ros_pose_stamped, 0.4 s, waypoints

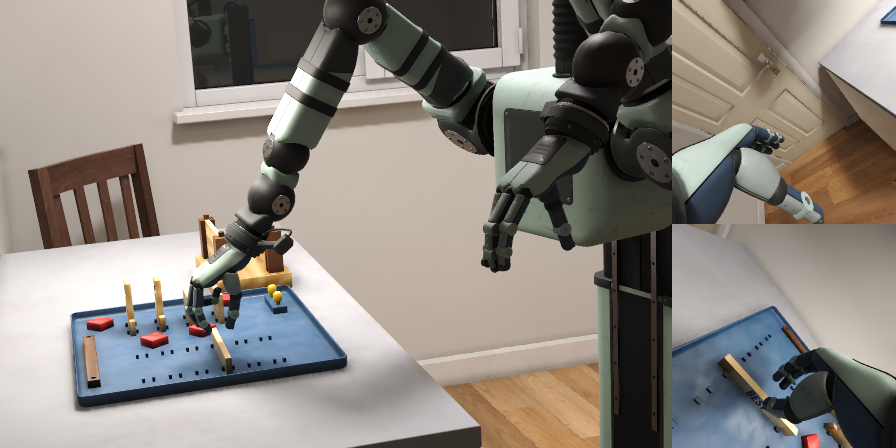R 530 -255 59, 0 1 -100, 96 -27 0, 20, tips 12 23 105, 20 56 105, 5 56 105, -8 34 56. L 437 353 266, 0 0 -100, -100 0 0, 81, tips 13 10 103, 18 -89 104, 3 -89 105, -11 -90 102. Base. Camera 1144 1218 554, -48 -85 -22, -86 50 -7
right_pose: {position: {x: 0.5297, y: -0.2548, z: 0.0591}, orientation: {x: -0.796, y: -0.605, z: -0.005, w: 0.003}}
right_gripper: {position: 0.0201}
right_thumb: {thumb_x: 0.0122, thumb_y: 0.0229, thumb_z: 0.1049}
right_index: {index_x: 0.0203, index_y: 0.0557, index_z: 0.1055}
right_middle: {middle_x: 0.0052, middle_y: 0.0556, middle_z: 0.1053}
right_ring: {ring_x: -0.0083, ring_y: 0.0339, ring_z: 0.0560}
left_pose: {position: {x: 0.4368, y: 0.3530, z: 0.2658}, orientation: {x: 0.707, y: -0.707, z: 0.000, w: 0.001}}
left_gripper: {position: 0.0806}
left_thumb: {thumb_x: 0.0126, thumb_y: 0.0103, thumb_z: 0.1033}
left_index: {index_x: 0.0177, index_y: -0.0890, index_z: 0.1043}
left_middle: {middle_x: 0.0034, middle_y: -0.0895, middle_z: 0.1053}
left_ring: {ring_x: -0.0105, ring_y: -0.0901, ring_z: 0.1021}
base: {forward: 0.0000, left: 0.0000, turn_left: 0.000}

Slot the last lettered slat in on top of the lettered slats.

right_pose: {position: {x: 0.5293, y: -0.2567, z: 0.0302}, orientation: {x: -0.798, y: -0.602, z: -0.003, w: -0.002}}
right_gripper: {position: 0.0195}
right_thumb: {thumb_x: 0.0124, thumb_y: 0.0234, thumb_z: 0.1044}
right_middle: {middle_x: 0.0052, middle_y: 0.0552, middle_z: 0.1053}
right_ring: {ring_x: -0.0083, ring_y: 0.0340, ring_z: 0.0554}
left_pose: {position: {x: 0.4369, y: 0.3529, z: 0.2658}, orientation: {x: 0.707, y: -0.707, z: -0.001, w: 0.001}}
